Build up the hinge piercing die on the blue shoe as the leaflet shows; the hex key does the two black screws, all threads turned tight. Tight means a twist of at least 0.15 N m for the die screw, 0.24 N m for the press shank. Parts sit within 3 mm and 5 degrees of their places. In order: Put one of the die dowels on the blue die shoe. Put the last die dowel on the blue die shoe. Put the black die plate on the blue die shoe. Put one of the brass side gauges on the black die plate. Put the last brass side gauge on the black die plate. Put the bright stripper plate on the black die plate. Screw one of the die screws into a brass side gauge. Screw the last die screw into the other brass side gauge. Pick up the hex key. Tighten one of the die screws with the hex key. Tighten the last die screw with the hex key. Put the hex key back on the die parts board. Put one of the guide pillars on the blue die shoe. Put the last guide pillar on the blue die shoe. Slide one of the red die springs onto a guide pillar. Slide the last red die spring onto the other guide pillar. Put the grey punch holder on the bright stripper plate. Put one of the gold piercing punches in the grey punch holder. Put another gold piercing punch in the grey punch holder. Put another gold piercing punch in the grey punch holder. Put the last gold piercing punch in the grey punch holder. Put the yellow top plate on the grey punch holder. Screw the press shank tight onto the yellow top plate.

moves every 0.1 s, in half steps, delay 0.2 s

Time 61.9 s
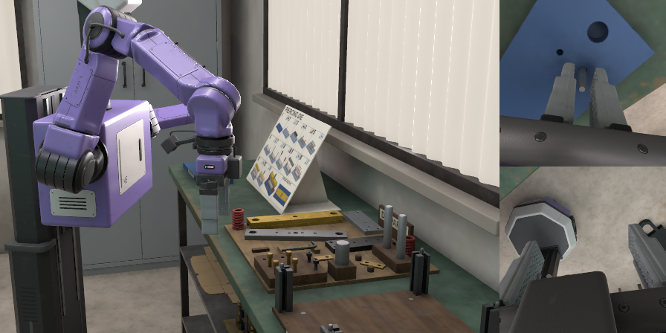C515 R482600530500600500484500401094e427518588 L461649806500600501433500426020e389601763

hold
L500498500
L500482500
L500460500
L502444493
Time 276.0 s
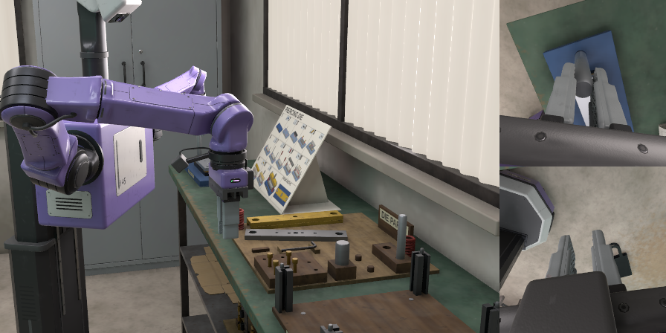C515 R487609538500600500531500405022e406542520 L451626853503599517598500482019e413586770

L499510499
L500512500
L500512500
L499512499
L499510499
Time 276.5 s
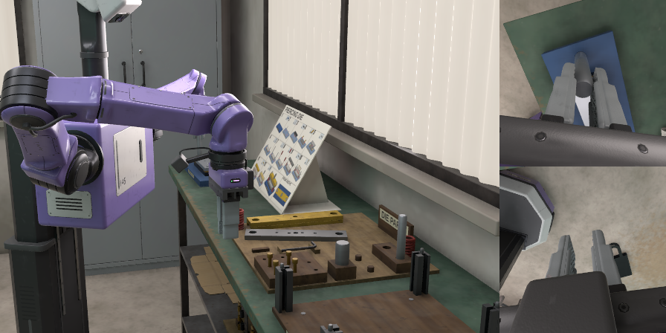C515 R487609538500600500531500405022e406541520 L451629853503599517598500482019e412587770

L499510499
L501510499
L501510499
hold
L500508500
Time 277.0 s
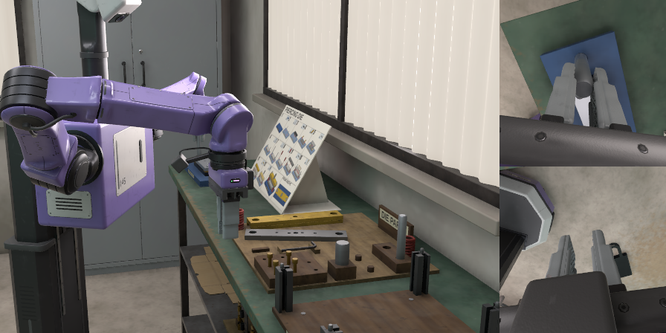C515 R487609538500600500531500405022e406541520 L451631853503598517598500482019e412589770

hold
hold
L500506500499498499513
hold
L501502501
L500496500499500501500
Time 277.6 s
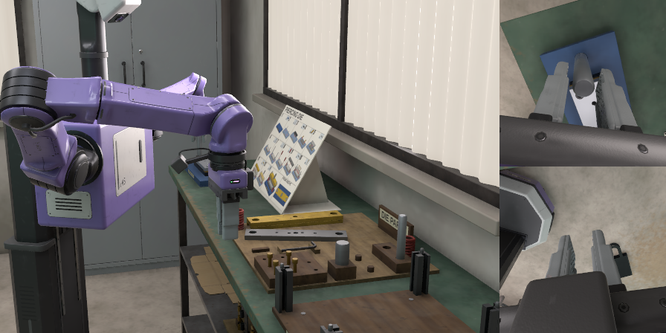C515 R487609537500600500531500405022e406542520 L451632853503598518598500482032e412589769

L499484499
L499472499
L500460500
L501454499
L503450492
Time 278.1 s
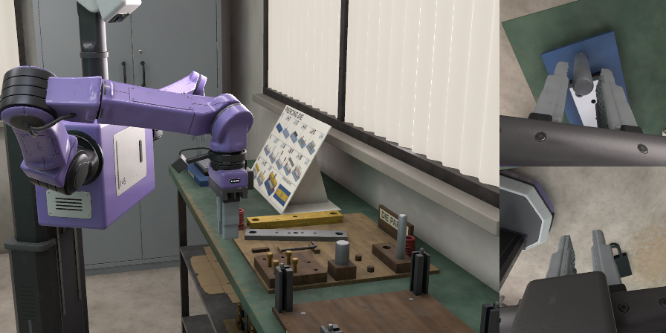C515 R487609538500600500531500405022e406541520 L451629853503599517598500482032e412588770

L508448479500502500500
L519458458500508500500
L527470435499516501500
L541480405499524501500
L549484382497530503500
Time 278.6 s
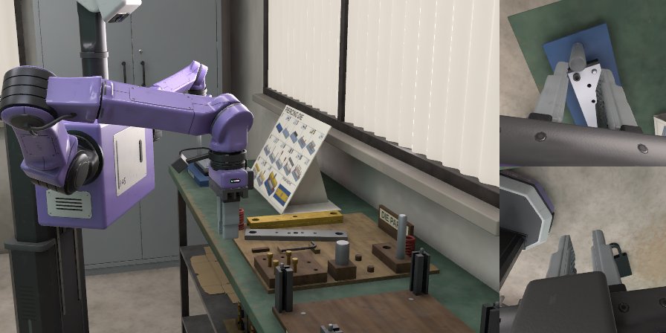C515 R487609538500600500531500405022e406541520 L453620849503598517598500480032e411585769

L558486362496534501500
L561486351496534501500
L564484348496536501500
L566484347496536501500
L570484349494536503500
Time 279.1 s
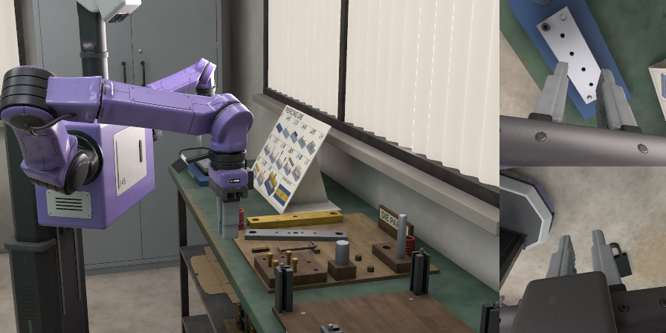C515 R487609538500600500531500405022e406541520 L463616825505599516592501460032e399586766

L574484350494534503500
L578484352496534501500
L581484355496534501500
L581484357496534498500
L582484362496534498500
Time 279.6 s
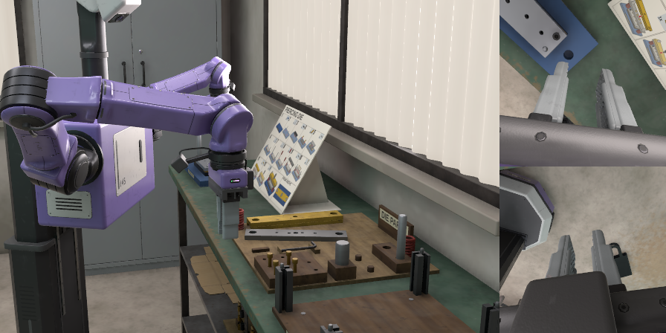C515 R487609538500600500531500405022e406541520 L478613795507599512580502440032e397587766

L579486376497532500500
L574486385497528500500
L577488388497528500500
L581486384497528500500
L588484378499532499500
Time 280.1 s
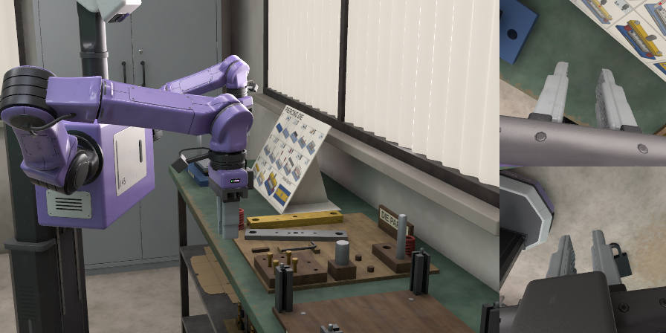C515 R487609538500600500531500405022e406541520 L493610770509599509565501424032e409586769

L596484374499532499500
L600484372499532499500
L603484372499532499500
L604484374500532497500
L608484376499532496500
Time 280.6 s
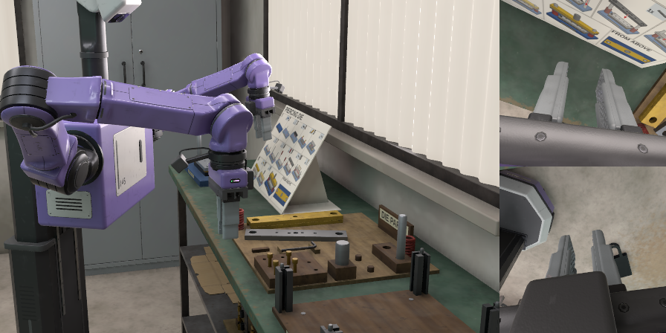C515 R487609538500600500531500405022e406541520 L512607745511599506547500412032e430584770

L610484377499532496500
L612484380499532496500e633488435
L615484380500532497500
L615484383500530497500
L614486384500530494500
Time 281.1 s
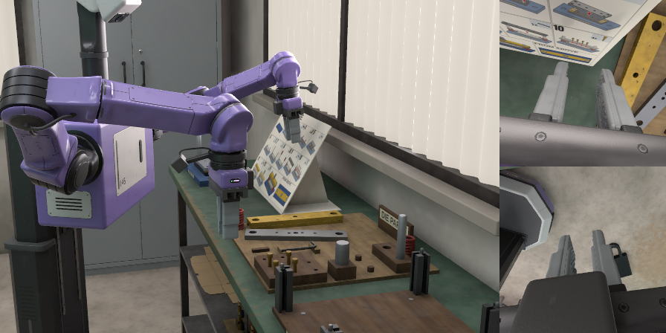C515 R487609538500600500531500405022e406541520 L533603720513599503526500403032e458581762

L609486388500530494500
L597496402500528494500
L583508418500526494500
L562532440
L543556461
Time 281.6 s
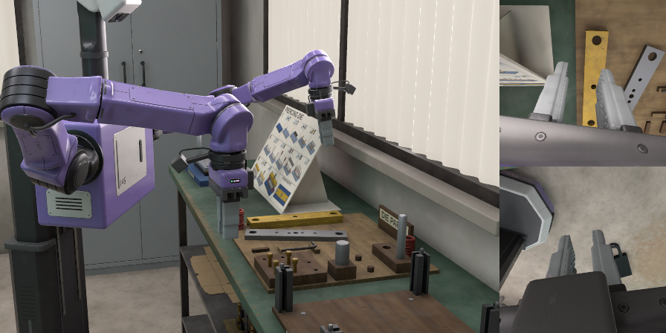C515 R487609537500600500531500405022e406541520 L555601698515599500506499400032e480577743

L525578480
L512586492e504552502
L504578499e500548506
L501562501e497534508
L501538501e497518506
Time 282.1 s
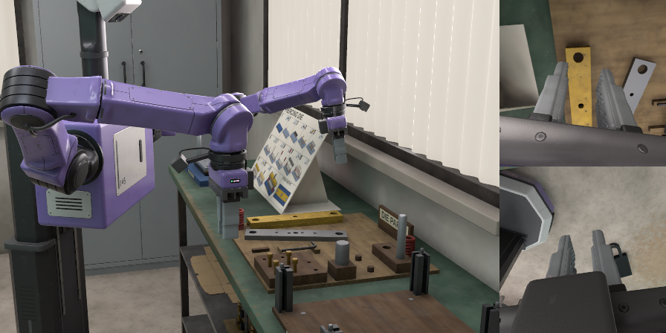C515 R487609538500600500531500405022e406541520 L562614691516599500500500400032e486582735

Le498506504
hold
hold
hold
hold
